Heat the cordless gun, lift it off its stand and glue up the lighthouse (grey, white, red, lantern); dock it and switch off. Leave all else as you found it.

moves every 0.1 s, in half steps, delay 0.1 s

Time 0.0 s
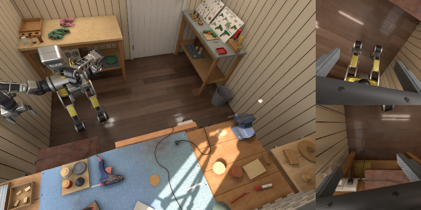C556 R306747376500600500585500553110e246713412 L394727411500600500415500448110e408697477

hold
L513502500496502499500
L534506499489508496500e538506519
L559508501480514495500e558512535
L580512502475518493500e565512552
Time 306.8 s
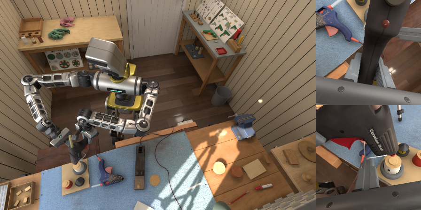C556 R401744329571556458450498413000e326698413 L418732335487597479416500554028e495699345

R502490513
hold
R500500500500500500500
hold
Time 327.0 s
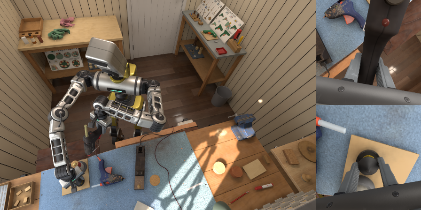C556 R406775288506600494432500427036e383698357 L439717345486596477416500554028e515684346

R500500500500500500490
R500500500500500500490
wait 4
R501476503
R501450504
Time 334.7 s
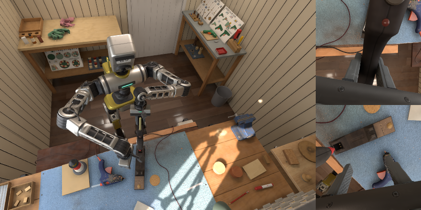C556 R481734308515599500490502401066e408672339 L493721358502595469400501495028e555686406

R482528498504490470500 L503562437479498499500
R487530502504490465500 L504570434475498498500
R492532504504490465500 L505572432473498497500
R497532503504492465500 L505572432473498499500
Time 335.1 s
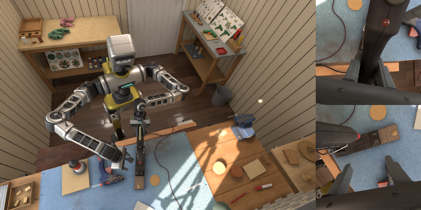C556 R478740308536593504497505400066e396679338 L494734346504590456400501493028e555693405

R501534504502494465500 L506570434473500499500
R502532507502494465500e470528502 L506570434473500497500e494544494
R499532510502494465500e452548509 L505566438473498497500e490542492
R498530512500496462500e447566511 L506552453477498498500e489538494
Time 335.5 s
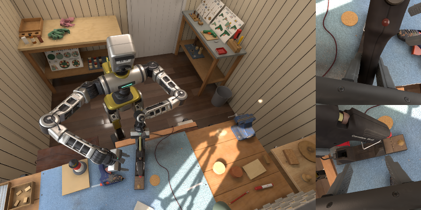C556 R478747310559580508504506400066e385687339 L495750331505579439400501492028e553704403

R495532513500496462500 L502536469485500499500
R500528519498496463500 L501516485492500499500
R499528521497498465500 L501502496496500501500
R496524518497500473500
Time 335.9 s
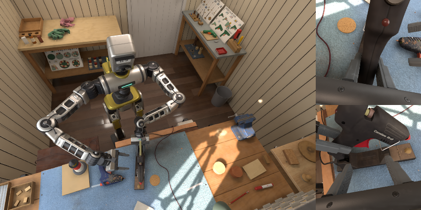C556 R478754313579560509508503400066e374701342 L495757325506574432400500492028e552710402

R495518513496502480500
R497508508
hold
hold
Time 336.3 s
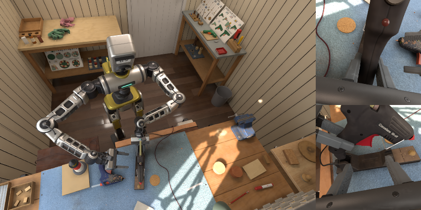C556 R477757315586550507508500400066e370708346 L495757325505574432400500492028e552710402

R500502500500500500500
hold
hold
L496502499498504499500
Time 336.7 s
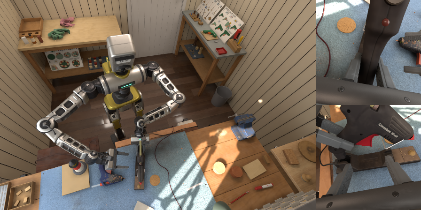C556 R477757315586550507508500400066e370708346 L495757325505574432400500492028e552710402

L494506498498508499500
L496514501500506500500
L499520502
L500522500498502499500
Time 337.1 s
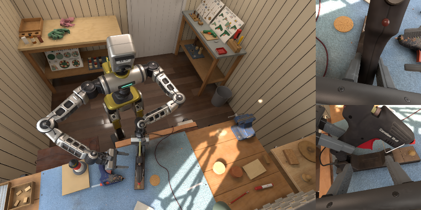C556 R477757315586550507508500400066e370708346 L495760325503574433400500496028e552711403

L500520500
L500510500
hold
hold
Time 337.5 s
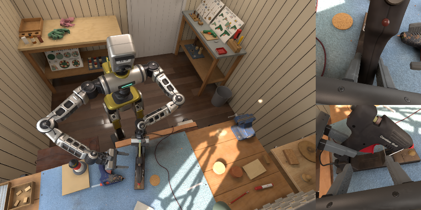C556 R477757315586550507508500400066e370708346 L495763325502574432400500497028e552714403

hold
hold
hold
hold
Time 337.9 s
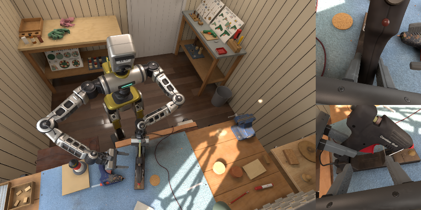C556 R477757315586550507508500400066e370708346 L495763325502574432400500497028e552713403

hold
L500502500
L502508501
L502514501
L502518501
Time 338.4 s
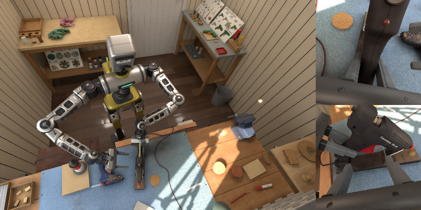C556 R477757315586550507508500400066e370708346 L495764325502573432400500497028e552714403

L500520500
L501526503
L502532501
L502538501e496510499
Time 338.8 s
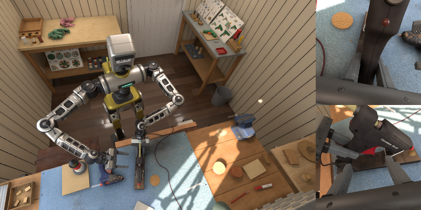C556 R477757316586550507508500400066e370708346 L495766325503572431400501497028e552716403

hold
R501502496
hold
hold
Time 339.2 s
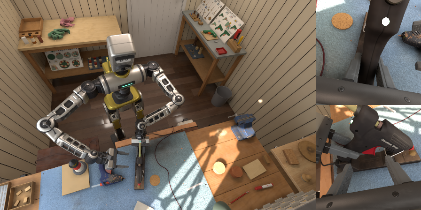C556 R477757316586550507508500400066e370708346 L495766325503571430400500497028e552715403

L500526500
L500516500502500501500
L500506500500500500500
L498498499500500500540
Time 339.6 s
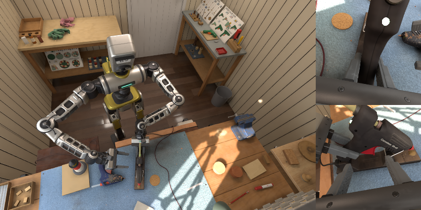C556 R477757316586550507508500400066e370708346 L495766325503571430400500497028e552715403

L498496499
hold
hold
R500500500 L500500500
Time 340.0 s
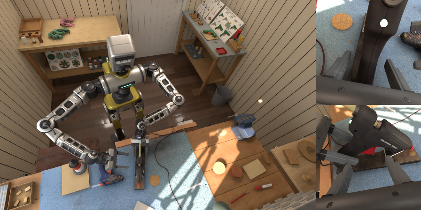C556 R477757316586550507508500400066e370708346 L495765324503571430400500497068e552715403

hold
L499498502
L501490511
L501478522
L499464534502500501500
L498458542
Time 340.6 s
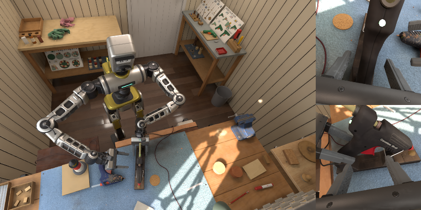C556 R477757316586550507508500400066e370708346 L495762328502571430400500497068e555713405

L498462535504500499500
L500474523e511476506
L501486511502500501500
L501498504502500501500
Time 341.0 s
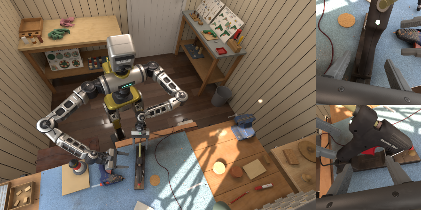C556 R477757316586550507508500400066e370708346 L495754334502573431400500497068e557709406

L500500500
hold
R500496500500500500540 L503500499500500500492
R499480504500500500540 L521502507
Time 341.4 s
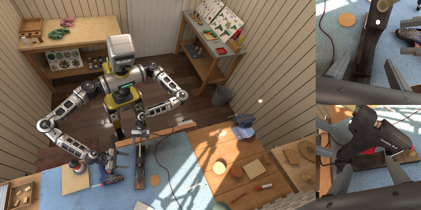C556 R477757316586550507508500400066e370708346 L495754335502573432400500497068e557708406

R495460509500500500532 L545506518501498503500
R492434512 L571508529502496505500
R490416516500498500500 L589510537504494506500e561496574
R490410518 L596512542505496504500
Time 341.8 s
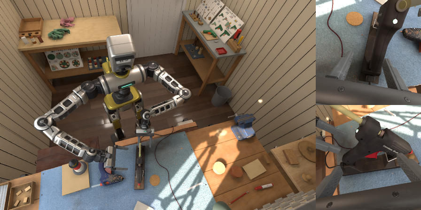C556 R476748317586550507508500400110e367704347 L504755338502574433400498495060e564709413

R489412519 L595510543506496502500
R490430516 L594512547506496502500
R494454511500502500500 L595512550504496501500e537490593
R498478506 L594512552504496499500
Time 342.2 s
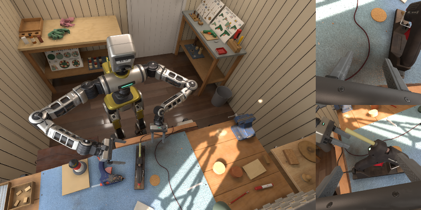C556 R474730321586550507508500400110e363699351 L525757348502576435400496492060e576708433

R499494502 L592512551506496500500
L592512551506496500500
L594512552506496500500
L594512552506496500500
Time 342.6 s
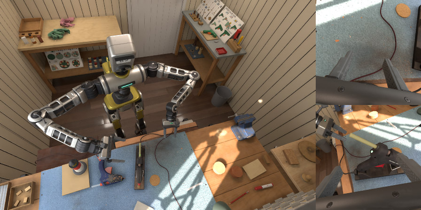C556 R473727322586550506507500400110e362699351 L547760359504579438401496489060e582706454

L592514553506496500500
L592514553504494501500
L592514553504494501500
L591514555504494501500
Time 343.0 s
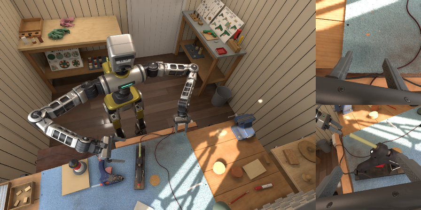C556 R474727322586550506507500400110e362699351 L570763372506581442401496485060e581706475

L591514555504494499500
L591514555503492499500
L589516556503492499500
L588520558503492499500
